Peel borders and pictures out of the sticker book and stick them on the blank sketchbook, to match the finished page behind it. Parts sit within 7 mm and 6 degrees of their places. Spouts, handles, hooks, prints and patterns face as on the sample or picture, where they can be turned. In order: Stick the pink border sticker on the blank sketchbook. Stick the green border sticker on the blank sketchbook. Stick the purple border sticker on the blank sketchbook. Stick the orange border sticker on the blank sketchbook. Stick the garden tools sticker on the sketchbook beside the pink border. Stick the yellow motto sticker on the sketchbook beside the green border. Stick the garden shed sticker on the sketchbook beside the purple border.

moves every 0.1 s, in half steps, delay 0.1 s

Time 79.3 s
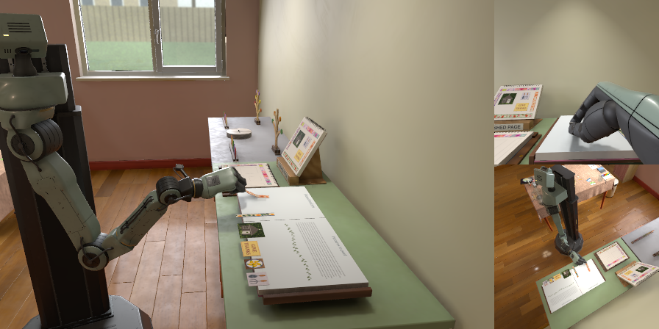C520 R498617533553556564582446480000t520547649i522562650m508552578r486550569e387664501

R544442505495500530500m500502498r500501498
R537450504496500525500
R528458504497500520500
R516476502t501508497i501492497r500501500
Rt501507498i501493498
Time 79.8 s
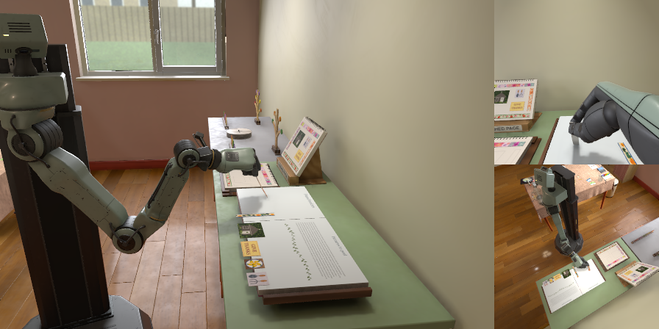C520 R507604534538569562592466481000t520547649i522562650m508554575r486551567e410649502

R500500500500500500500t501506498i501495498m500499501r500500501
Rt500505498i500498499m500499503r500499502
R500496506t500506498m500499504r500499503
R499484528t501507498r500499503
R500472552500498500500m500500502
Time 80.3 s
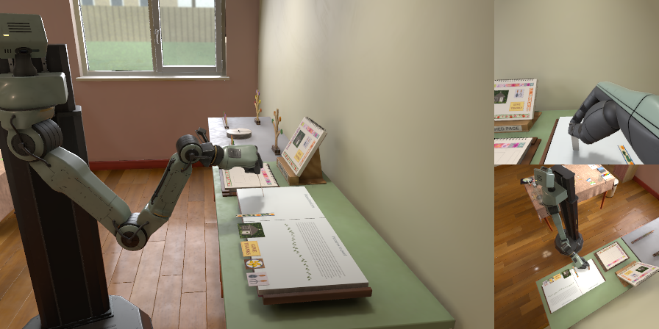C520 R507603535538569562592466481000t520545649i523561650m508553579r486551570e411648503

R501470568
R503474576500496500500
R503490585500496497500
R503506588500496497500
R502518592500496500500
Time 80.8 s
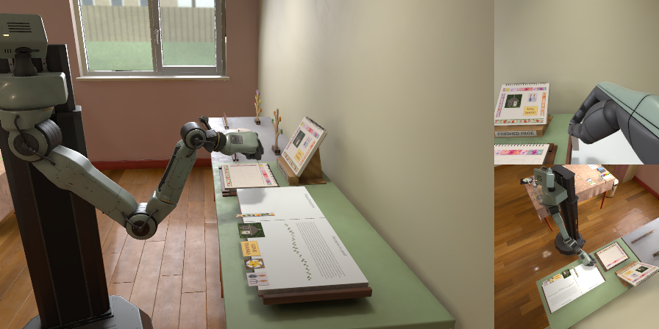C520 R508597553536569563593466484000t520546649i523561650m508553580r486550571e414644513

R503522591500496500500
R503530588501496499500
R502536581501496499500
R501540568501496499500t501509497i500498499
R497542552t501508498r500500499
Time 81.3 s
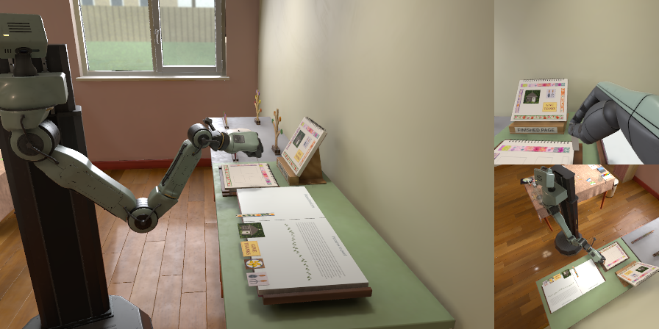C520 R508606580534569564593466488000t520546649i523561650m508553580r486550571e409646526

R487540526500498500500t501507498i500499500
R477536508499500501500r500499500
R470538495498500504500r500500501
R469540493498500507500
R473542495498500516500t501505499i501496499m500500501
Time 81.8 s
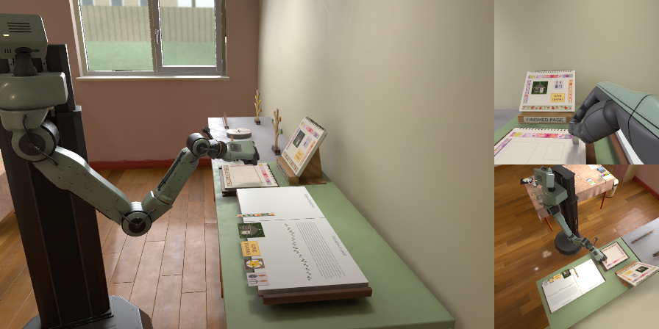C520 R504616585532570564594467489000t520547648i522563651m508553580r486550571e402651526

R482542498497500523500
R492524500
Rt501506498i501494498m500500499
Rt500505498i500496498
hold
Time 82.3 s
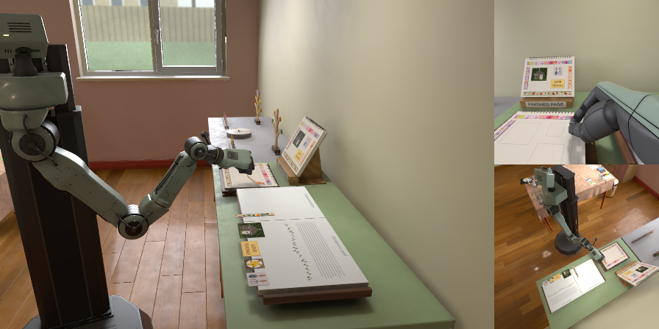C520 R499624584524574563597477489000t520547649i523563651m508553580r486550571e400653526

R501502499498500504500m500500501
R499508499497500514500t501503499i501495499
R497512500495502521500
R497516500495502524500
R500518500497502523500
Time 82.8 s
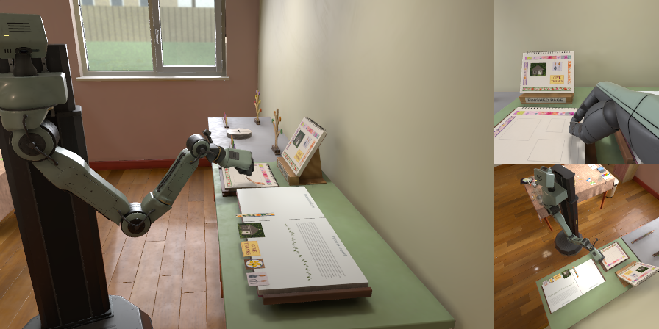C520 R499625584518577561598486489000t520548648i522564651m508553581r486550571e403651527

R501518499497502517500t501505499
R503518500497500511500
R503516500498500507500
R504514499498500504500
hold
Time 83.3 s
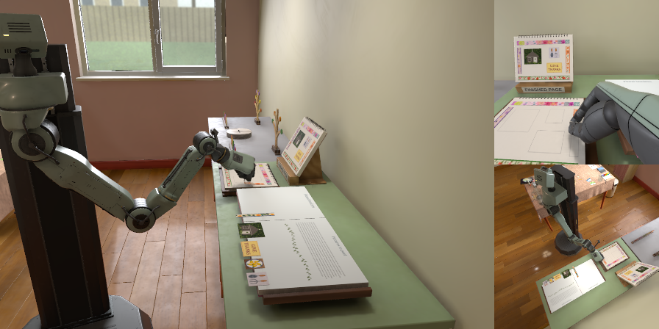C520 R499631584507580559599500488000t520547649i522563651m508553581r486550571e407648528

hold
R500500500500500500500
R500500500
Rt500504499r500500501
R499504499498500504500i500496499
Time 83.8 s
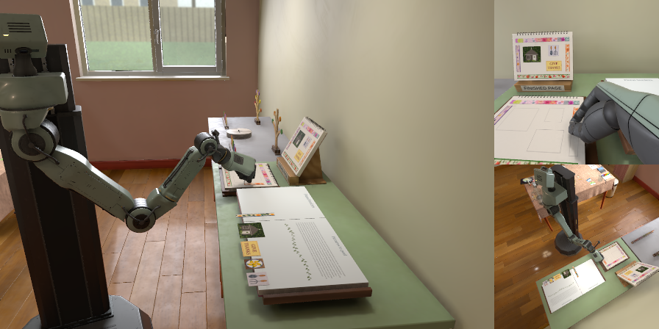C520 R499632584506581559599501489000t520547649i522563651m508553581r486550571e407647528

R497510500498500507500m500499501r500499501
R497514500500500508500
R497520500498500510500
R500528500497500514500t499503499m500500501r500500501
R501534501495500515500t498502499i500497499
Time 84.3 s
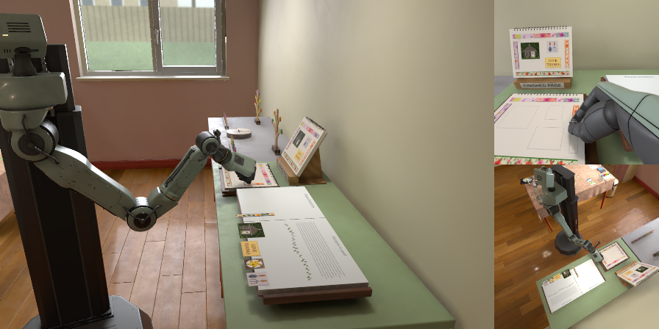C520 R498633583502581558599506488000t522548648i522563651m508552582r486549573e408646528

R506536503495500515500m500500502r500500502
R507536504495500515500t496500500i501496499
Rt495500500m500500502
Rr500500501
hold
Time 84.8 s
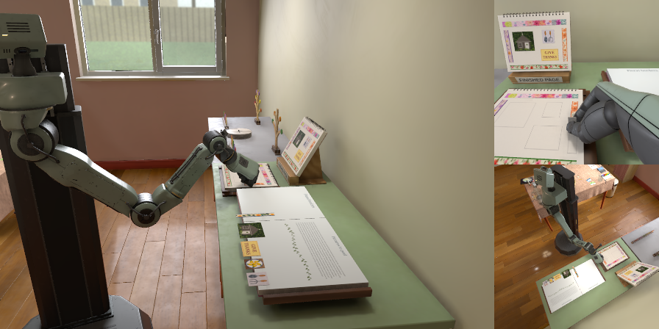C520 R500636583494582557598516488000t526548648i522564651m508552584r486549575e412643528

Rm500500501
Rt495500500i500497499
R494518505t499500500i500499500
R493516504t501500500i500501500m500500499
R493516504
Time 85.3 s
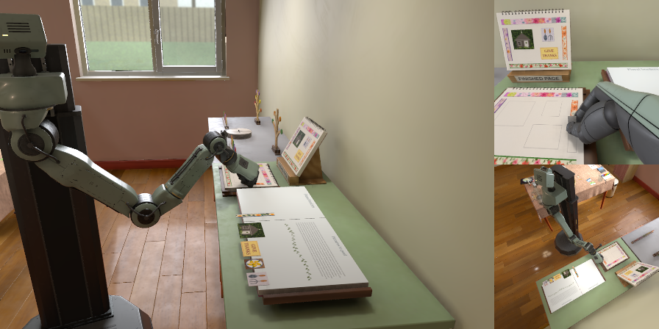C520 R499637583493582557598516488000t526547648i522563651m508552585r486549575e412643528

R493514504t500499500i500502500
R490514504t500498500
R490514504t499495500i499504500
R490514504t496489501i498509499m500500502r500500501
R491514503498498504500t494483501i497514498m500500504r500499503
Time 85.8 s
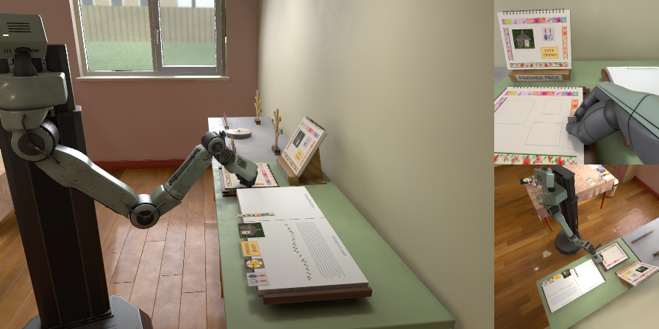C520 R498637583494582556598516488000t526545648i522568651m508552584r486549575e410644528

R491514503t493479500i497518497m500500504r500499503
R493514501t495480499i497518498r500499503
R492510500t497483500i496517501m500500502
R490506498t500498501
R487506498t502512500i498506504m500500499r500500499
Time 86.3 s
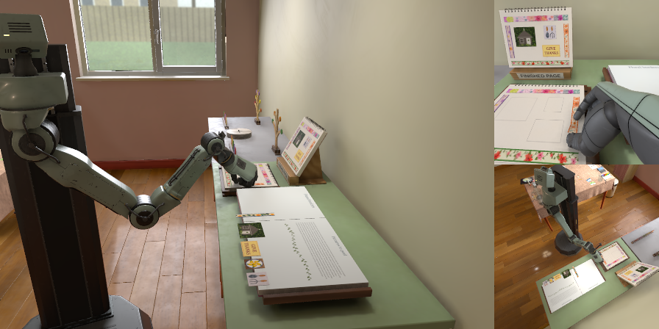C520 R496637584493582556598516489025t517521648i521579646m508552589r486548579e410645528

R487508501t503519499i500498502m500500496r500500497
R483510502t502516498i500494501r500500496
R477510502m500500496
R472506502t501504499m500500496r500500497
R470506501t500500501i499499500m500500496r500500497
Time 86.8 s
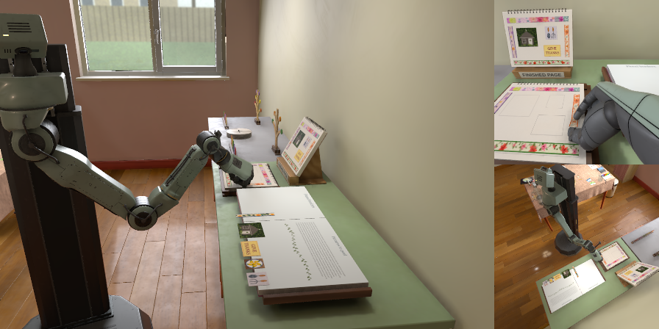C520 R493636583493583556598516488006t520541647i521579649m508552585r486548575e408646529

R470506498t500498501i499496499m500500496r500501497
R473508498m500501497
R489510500t500498500i500492499m500501499r500502498
R507506502t500491501i500500501m500500505r500499507
R521506505r500499507
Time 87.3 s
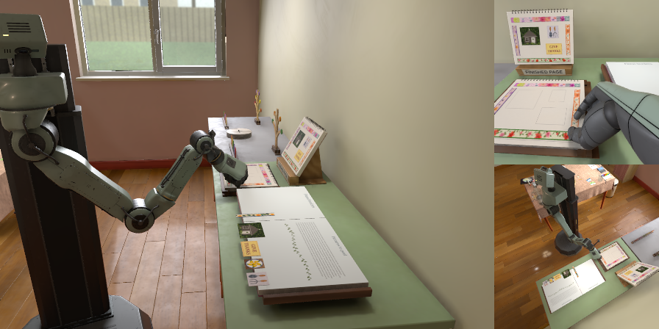C520 R488636583493583556598516488007t520540647i521578649m508553580r486550571e406648528

R535506508i499505502r500499507
R549504508m500500503
R559506507i498508502
R563506509i498508502m499500503
R563506509i498509502m499500503
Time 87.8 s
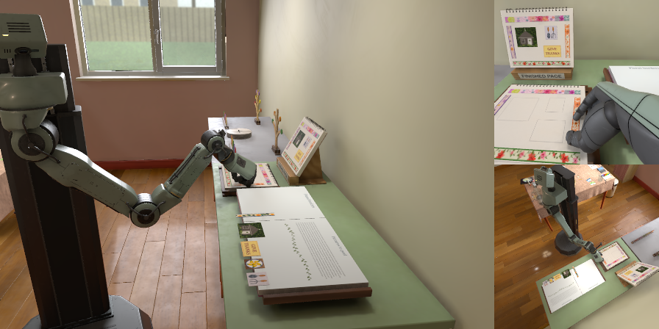C520 R498636585492583556598517489013t520532648i521576649m508552586r486548579e412642529

R556508507i498510502
R544508505i498510502m500500502
R525508504i498511502
hold
Ri498511501
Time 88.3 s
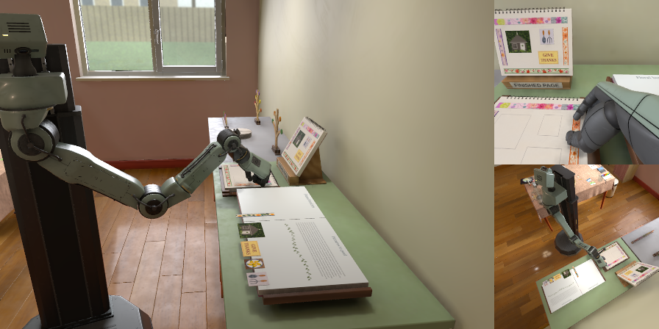C520 R511636586492583556598517489014t520532648i520578650m508552589r486548579e419635530

Ri498511501
R500506494i498511501
R498488474500500497500i498511501
R493468452500500494500
R491448435499500493500i500499500
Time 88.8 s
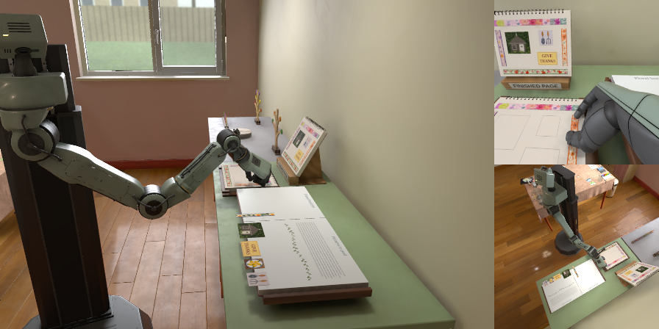C520 R511634583494583556598515488019t520532648i519588651m508552590r486548579e418636528

R489442428500498492500i501493499
R489454422499498490500i501492499
R488468418499498490500
R485482415499496487500
R486492412499494484500
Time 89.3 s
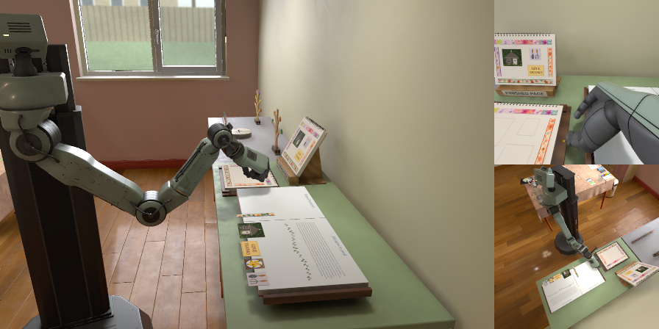C520 R509623564500583555599507489016t519532648i520582650m508552590r486548579e419637519

R486496406500492483500
R487496402500492483500i500499500
R484498399501490480500
R483498398502488479500
R483500395501490477500
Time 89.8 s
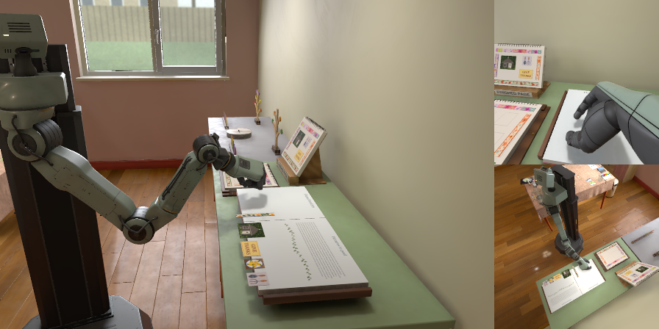C520 R505621535512582556599487497016t520532648i520581650m508552590r486548579e412647499

R485500393501490477500
R485500393501490477500
R485500393501492477500
R483500395499496476500
R483500398501498475500
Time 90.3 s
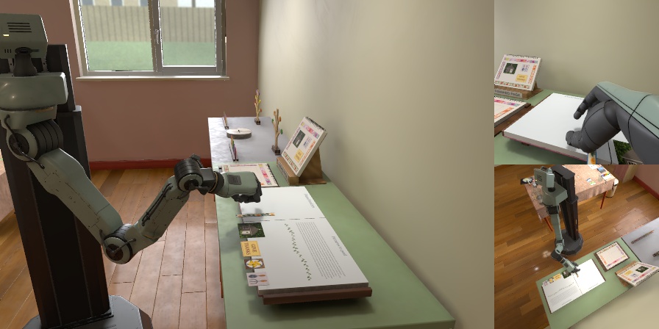C520 R501621505525578558594466505016t520532648i520581650m508552590r486548579e402652483

R483500398501498475500
R480500395499500476500
R478500395501500475500
R475500395501500472500
R473500393499502470500
